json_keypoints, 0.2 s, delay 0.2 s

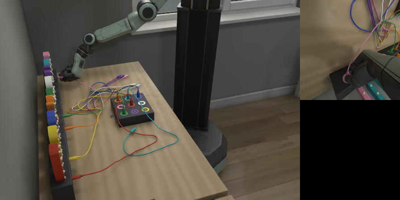R 408 -677 60, 20 -89 -41, 63 44 -64, 0, tips 21 44 148, 22 69 150, 8 54 75, -14 52 67. Base. Camera 1710 185 840, -82 -22 -53, -26 97 -1
{"arm": {"points": [383.2, -570.2, 109.7, 401.4, -681.2, 66.8, 413.9, -672.4, 54.0], "thumb": [20.7, 44.3, 148.2], "index": [21.6, 69.4, 150.3], "middle": [8.1, 54.0, 75.5], "ring": [-13.8, 52.1, 67.1]}, "base": [0.0, 0.0, 0.000]}

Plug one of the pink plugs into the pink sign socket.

{"arm": {"points": [389.4, -583.2, 111.1, 407.8, -694.9, 70.0, 420.4, -686.3, 57.1], "thumb": [23.5, 76.1, 134.2], "index": [27.9, 35.4, 134.1], "middle": [8.1, 54.0, 75.4], "ring": [-13.8, 52.2, 67.0]}}
